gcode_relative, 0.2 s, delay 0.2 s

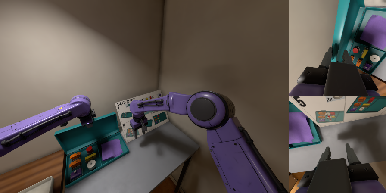R 566 -95 921, 0 0 -100, 33 -95 0, 50. L 645 197 1014, 48 16 -86, -81 -29 -51, 36. Base. Camera 138 -22 1426, 85 -21 -47, -24 -97 0

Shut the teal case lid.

T2 G91 G1 X-37.1 Y-12.6 Z-15.8 A1.5 B-4.0 C-0.1 S36.4
